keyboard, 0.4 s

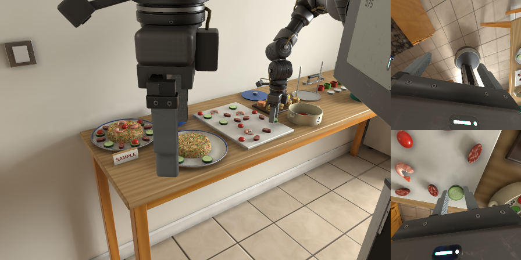R 334 552 1170, -1 100 0, 48 0 87, 36. L -22 163 302, 0 100 0, 5 0 100, 110. Camera 604, 0 46 89, 100 -1 0

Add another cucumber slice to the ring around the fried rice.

R> a60 r32 s43 q7 x2
